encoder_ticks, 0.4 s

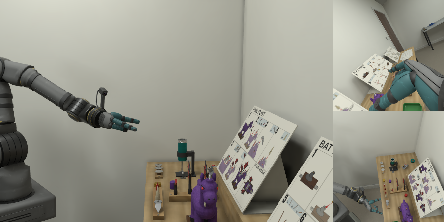R joints 77 -20 31 137 67 -29 38, 314 -363 345, 75 -63 -21, -65 -76 -4, 61, tips 13 -11 103, 13 89 104, 5 37 62. Torso joints 474. Base. Camera -257 -1179 540, 64 75 -15, 76 -65 0
2925,1825,2402,3609,2807,1712,2477,61,13,-11,103,13,89,104,5,37,62,474,0,0,2048

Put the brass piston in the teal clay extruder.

2917,1872,2417,3607,2854,1660,2421,61,13,-10,103,14,89,104,5,37,63,474,0,0,2048
